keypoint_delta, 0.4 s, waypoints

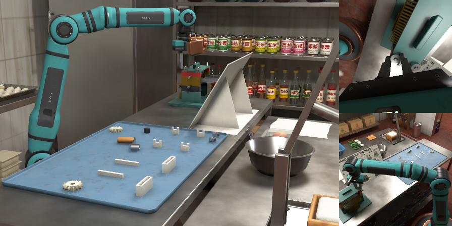R 73 305 2104, 0 100 1, 94 -1 33, 26. Base. Camera 495, 0 25 97, 100 0 0

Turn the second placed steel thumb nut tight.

R499500499486500495514501504 B500500500
